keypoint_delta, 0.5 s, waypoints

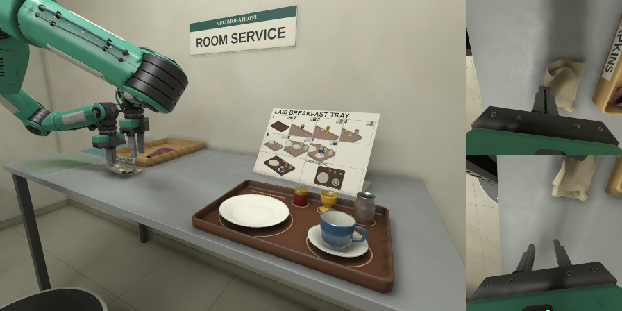R -342 208 846, 0 100 -1, 18 1 98, 39. L -494 282 953, 0 100 0, 57 0 82, 2. Base. Camera 335, 0 25 97, 100 0 0

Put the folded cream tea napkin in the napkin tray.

R500500500 L530386567497501495502500503 B500500500
